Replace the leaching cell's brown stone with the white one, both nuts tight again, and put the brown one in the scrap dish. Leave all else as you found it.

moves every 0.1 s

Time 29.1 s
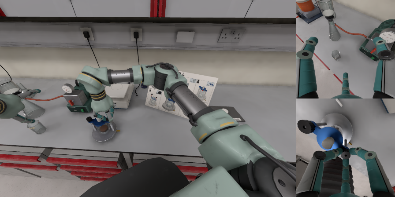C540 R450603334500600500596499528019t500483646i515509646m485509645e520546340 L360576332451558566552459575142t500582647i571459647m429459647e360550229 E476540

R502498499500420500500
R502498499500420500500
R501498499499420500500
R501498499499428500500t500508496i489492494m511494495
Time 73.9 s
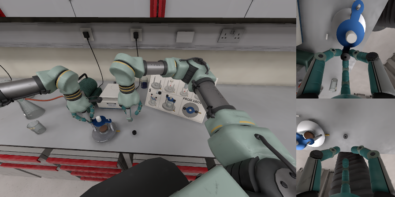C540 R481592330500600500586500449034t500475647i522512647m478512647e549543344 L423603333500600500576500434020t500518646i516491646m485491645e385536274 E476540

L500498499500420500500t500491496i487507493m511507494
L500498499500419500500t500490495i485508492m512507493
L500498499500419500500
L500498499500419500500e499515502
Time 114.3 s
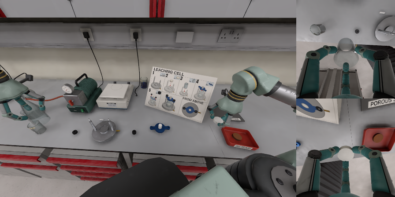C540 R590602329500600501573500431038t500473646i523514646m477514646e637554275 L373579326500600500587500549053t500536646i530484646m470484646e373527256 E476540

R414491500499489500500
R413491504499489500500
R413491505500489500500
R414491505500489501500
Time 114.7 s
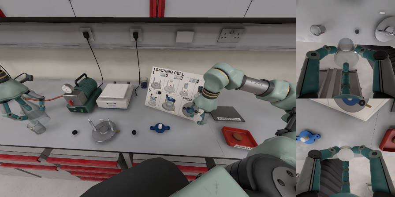C540 R562600331501600500581499441038t500473646i523514646m477514646e627552299 L373579326500600500587500549053t500536646i530484646m470484646e373527255 E476540

R414491504500490501500e439490577
R414492503500491501500
R414492501500494501500
R413493499500496501500
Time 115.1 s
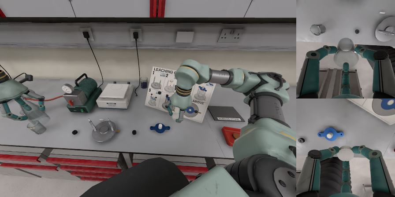C540 R535598333501600500586500449038t500473646i523514646m477514646e607549324 L373579326500600500587500549053t500536646i530484646m470484646e373527255 E476540

R413493496
R413493495
R414493495
R414494495 Li488509495m514510495
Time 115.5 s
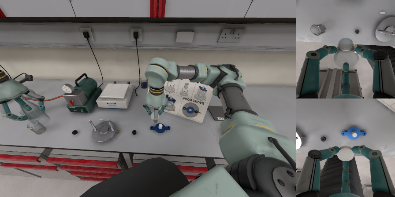C540 R507596333500600500586500450038t500473646i523514646m477514646e579547339 L373579326500600500587500549053t500536646i530484646m470484646e373527255 E476540

R414494495
R414494495
R414494496
R415495497
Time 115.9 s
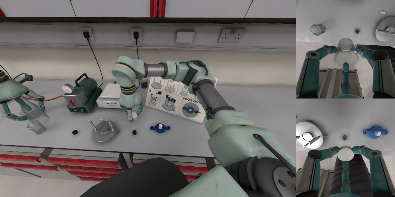C540 R479595332501600500586499450038t500473646i523514646m477514646e551545344 L373579325500600500587500549053t500536646i530484646m470484646e374526254 E476540

R415496498
R416498500
R418500501
R423501502
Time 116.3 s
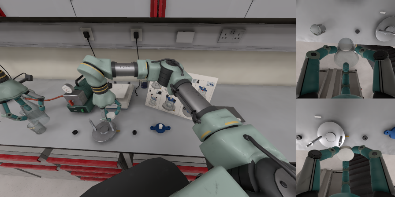C540 R451594332501600499586499450038t500473646i523514646m477514646e524543341 L373579325500600500587500549053t500536646i530484646m470484646e374526254 E476540

R438500502e440502476
R456500502
R476499501
hold
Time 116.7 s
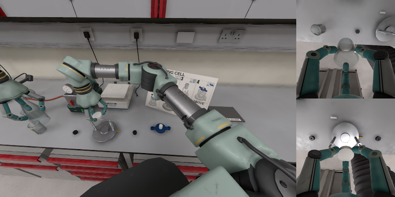C540 R437595333501600500586499450038t500473646i523514646m477514646e508543334 L374580325500600500587500549053t500536646i530484646m470484646e374527255 E476540

hold
hold
hold
hold
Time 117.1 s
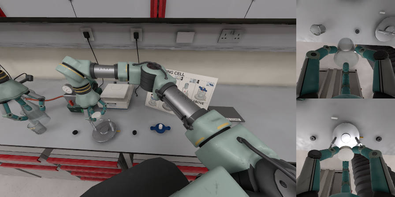C540 R436595333500600500586500450038t500473646i523514646m477514646e507543334 L374579326500600500587500549053t500536646i530484646m470484646e374527255 E476540

Li488507496
hold
R503499500
R504499500
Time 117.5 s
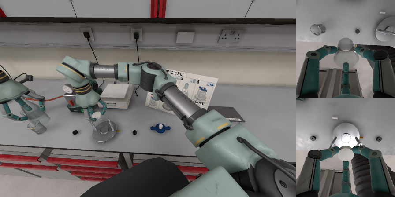C540 R436595334500600500586500450038t500473646i523514646m477514646e507543334 L374580325500600500587500549053t500536646i530484646m470484646e374527255 E476540

Rt500511496i486491494m514490493
hold
hold
R502505499
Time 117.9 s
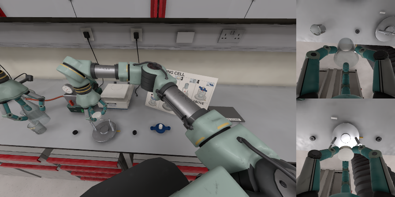C540 R437595334500600500586500450038t500473646i523514646m476513646e507544334 L374580325500600500587500549053t500536646i530484646m470484646e374527254 E476540

R502514500
R502528500
R502540500
R502548500
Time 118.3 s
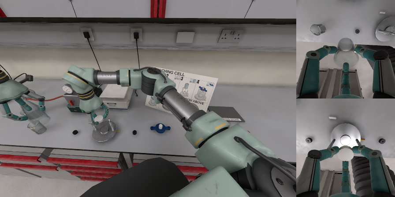C540 R437605334500600500586500450038t500473646i523513646m476513646e507549335 L374580326500600500587500549053t500536646i530484646m470484646e374527255 E476540

R502551500
R502547499
R502541499
R501531499
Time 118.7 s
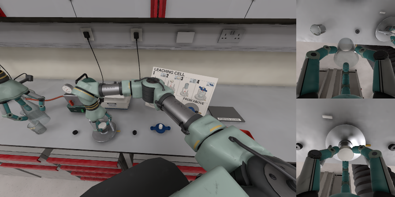C540 R437620334500600500586500450038t500473646i523513646m476513646e508559335 L374580325500600500587500549053t500536646i530484646m470484646e374527254 E476540

R501522499
R501514499
R502508499
hold
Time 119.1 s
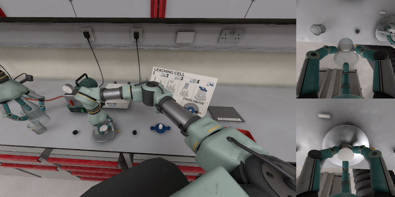C540 R437625334500600500586500450038t500473646i524513646m477513646e508563334 L374580325500600500587500549053t500536646i530484646m470484646e374527254 E476540

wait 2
Rt500506498i493495497m508496497
Rt500501500i500500501m501500500
Rt500499500i501501500m499501500
R501497499t500498500i502502500m498501500
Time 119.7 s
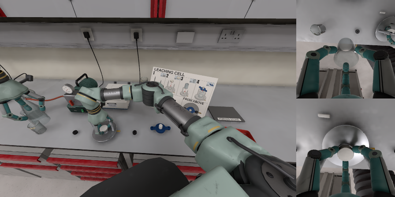C540 R437625334500600500586500450041t500472646i525514646m475514646e508563335 L374580326500600500587500549053t500536646i530484646m470484646e374527255 E476540

R501492499t500496500i503502500m497501500
R501483499i503502500m497502500
R502468499t500497500
R502454499t500498500i502501500m498502500e499474501
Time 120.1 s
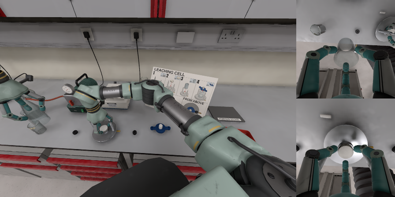C540 R437621334500600500586500450048t500468646i528516646m472516646e508561335 L374580325500600500587500549053t500536646i530484646m470484646e374527254 E476540

R502444499t500498500i502501500
R502439499
R506440499m499501500
R514445499t500504500i497498500m502499501 L503498499t499486496i489508496
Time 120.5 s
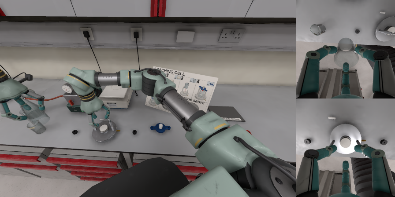C540 R437602334500600500586500450051t500466647i529517646m471517646e508548335 L374579325500600500587500549053t500536646i530484646m470484646e374526255 E476540

R531459501t500505500i496498500m503498501 L509498500
R548473502t500505500 L519499502
R565487504t500504500i496498500m504497500 L536499504
R575496504t500503499i497498499m504498498e567505522 L552499507
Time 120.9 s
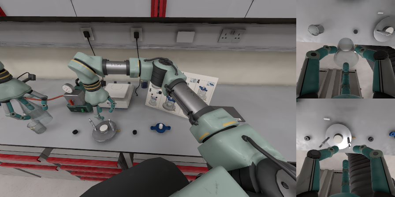C540 R449592335499600500586501450042t500472646i525515646m474515647e520541339 L378579326500600500587500549053t500536646i530484646m470484646e375526256 E476540

R580503505t500507498i492495498m509495497e571510519 L564499508
R581507504t500501500i499499500m502499500e572512514 L569499509
R580512504t500505499i494497498m507496498e574514509 L571500509
R579517503t500497502i503502502m497502502 L571500509
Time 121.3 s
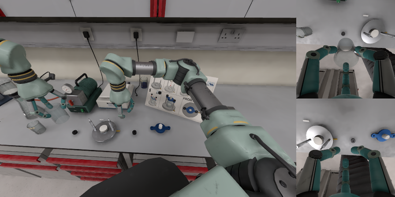C540 R474594336499600501586501450032t500476646i521512645m480512645e544544344 L398579329500600500587500549053t500536646i530484646m470484646e378526261 E476540

R578520503t500497501 L572500509
R578522504 L571500509
R578523504 L570500508
R576524504 L565499508
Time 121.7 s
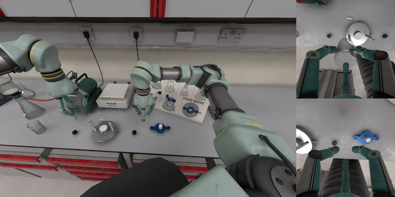C540 R499601337499600500586501450038t500473647i523514647m477513647e569550342 L421580332500600500587500549053t500536646i530484646m470484646e386526271 E476540

R567528503 L553499506
R556531502 L539499504
R537530500 L522499501
R521526499
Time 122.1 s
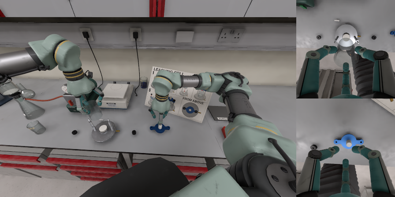C540 R518611338499600500586501450038t500473647i523514647m477513647e588555335 L435580334499600500587501549053t500536646i530484646m470484646e392525278 E476540

R508517498
R502508499
hold
hold
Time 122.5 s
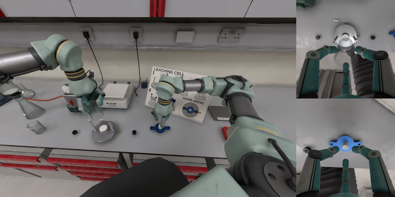C540 R521616338500600500586500450038t500473647i523514647m477513647e591557334 L436580334500600500587500549053t500536646i530484646m470484646e393526278 E476540

hold
hold
L499499498
R498498498 L497499498
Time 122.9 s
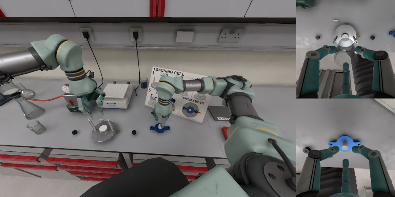C540 R521616338500600500586500450038t500473647i523514647m477513647e591557334 L436580334500600500587500549053t500536646i530484646m470484646e393526278 E476540

R497498498
hold
L499499498
hold
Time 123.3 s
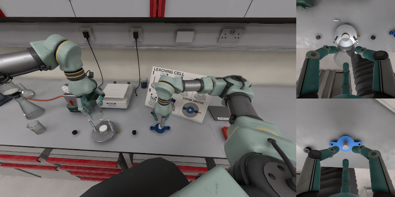C540 R520616338500600500586500450038t500473647i523514647m477513647e591557334 L436580334500600500587500549053t500536646i530484646m470484646e393526278 E476540

hold
Rt500501500i498499500m501499500 L499505497e499509503
Rt500505499i494496498m506496498 L499513497
R500503499t500503500i497498500m502499500 L499528497
R500508499t500504499i494497498m506497498 L498539498
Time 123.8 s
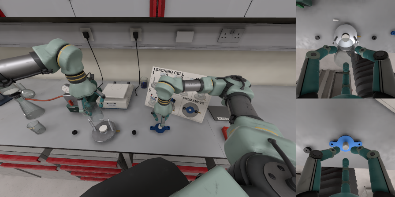C540 R520616338500600500586500450030t500476646i520511646m480511646e591557334 L436584334500600500587500549053t500536646i530484646m470484646e392529278 E476540

R500517499t500500501i501501501m499501501 L499548498500499500500
R500523499 L499550498
R499524498 L500546498
R499521498 L500539498t499486496i489507497m515511495
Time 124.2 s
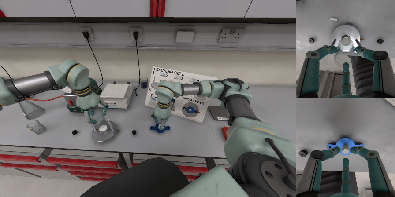C540 R521622338500600500586500450031t500476647i520512647m480512647e591561334 L436600333500600500587500550053t500536646i530484646m470484646e390539279 E476540

R499515498 L500530498
R500510498t500505500i496497500m504498500 L499523498
R500505499t500506500i495497500m505497500 L499518498
R500502499t500506500i495497500 L500515498
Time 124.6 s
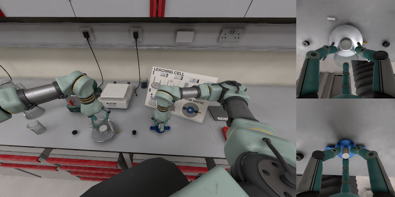C540 R520627338500600500586500450025t500480647i518510647m482511647e591564334 L435609333500600500587500550054t500536646i530484646m470484646e390545280 E476540

Rt500505500i495497500m505497500 L500511498
Rt500505498i494497498m505497498 L500508499t499489497i492505497m511508496
Rt500509496i489494494m511494494 Lt500496499i497502499m504503499
R500498499t500513493i484491490m516491490 L500500498t500501500i501500500m499500500
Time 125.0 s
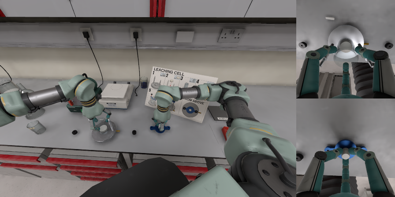C540 R520627338500600500586500450018t500484647i515508647m485509647e591564334 L436612333500600500587500550054t500536646i530484646m470483646e390547280 E476540

R500493499 L500498498t500502500i502499500m498499500
R499485499m515491491 L499497498t500503500i503499500m497499500
R495473498 L499491498t500504500i503498500m496498500
R488462498 L499483498t500504500i504497500m496497500
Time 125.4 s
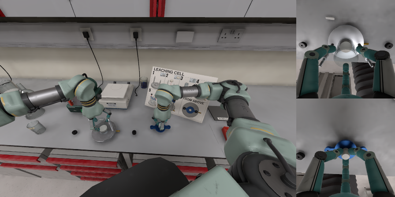C540 R520624338500600500586500450016t500484646i514508646m486508646e590562334 L435612333500600500587500550061t500539646i533482646m467482646e389547280 E476540

R473455496 L499468498t500502500
R457452496 L496458498t500496500i496501500m504502500
R442453494 L486455498t500489500i490505500m510505500
R433454494 L471462498t500489500m510506500
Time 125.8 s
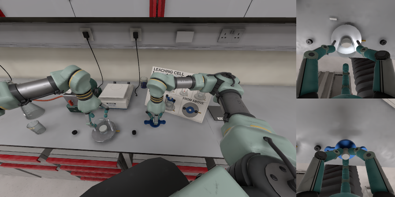C540 R509610338500600500586500450016t500484646i514508646m486508646e579555339 L434601333500600500587500549057t500537646i532482646m468482646e389539279 E476540

R428456493 L452475497t500499500i499500500m502501500
R426457493 L436488496t500495499i493504498m507504498
R424460492 L427498495t500499500i499500500m501500500
R423465492 L426507494t500493499i493504498m507504498
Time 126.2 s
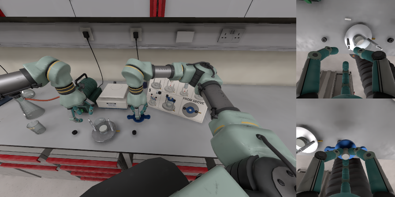C540 R486597336500600500586500450016t500484646i514508646m486508646e555546344 L417595333500600500587500550042t500530646i525486645m475486646e383535271 E476540

R421474492 L432521495t500499501i500500501m500500501
R420483493e419490489 L442536496t500498500i497501500m503502500e483527484
R419491493 L455551496t500494498i492505497m508505497
R420495493 L467558497t500498500i499501500m502501500
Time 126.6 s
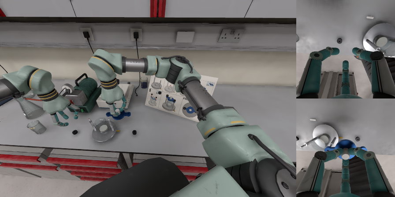C540 R460590335501600500586499450016t500484646i514508646m486508646e529541342 L397605332501600500587500550035t500527646i522487645m479488645e376542265 E476540

R428501494 L480552498t500501501i503499501m497498501
R440505495 L490539498
R461509496 L497522498
R479510498 L501509499i501499501
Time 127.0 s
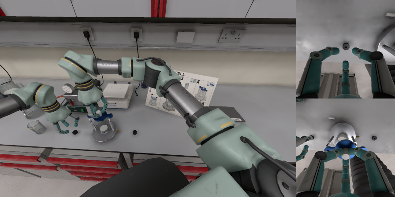C540 R439592333501600499586499450016t500484646i514508646m486508646e509540335 L392620332500600500587500550039t500527647i524487646m477486646e375550264 E476540

hold
R499503500
hold
hold
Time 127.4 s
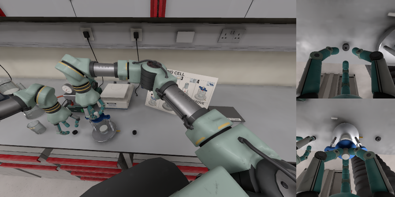C540 R436594334500600500586500450016t500484646i514508646m486508646e507542334 L392621332500600500587500550040t500528647i524486647m476486646e375551264 E476540

hold
hold
hold
hold
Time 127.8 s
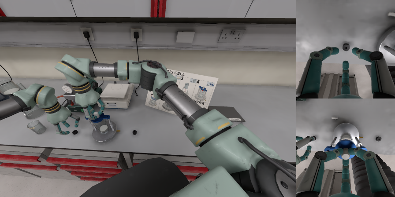C540 R436594334500600500586500450016t500484646i514508646m486508646e507542334 L392621332500600500587500550040t500528647i524486647m476486646e375551264 E476540

R504498500 L503498500
L504498500
hold
R503498499
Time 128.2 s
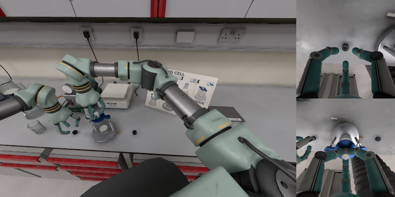C540 R437594334500600500586500450016t500484646i514508646m486508646e507542334 L392621332500600500587500550040t500528647i524486647m476486646e375551264 E476540

hold
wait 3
R501500499
R501502499
R501504499
